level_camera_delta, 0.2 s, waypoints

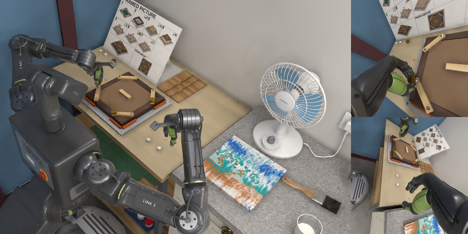R 64 994 903, 0 100 0, -27 0 96, 31, tips 15 24 124, 23 70 125, 6 70 125, -10 41 66, -21 39 59. L -264 1110 1332, 0 100 0, -3 0 -100, 18, tips 15 -29 124, 24 -61 125, 6 -62 125, -10 -42 56, -22 -41 51. Base. Camera 1191, 6 70 71, 100 -8 0

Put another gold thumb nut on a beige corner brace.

R500500500t500500500i501500500m499500500r500500500l499500499 L500499500499500500485t501488497i499505498m500505498r500500500l500500500 B500500500
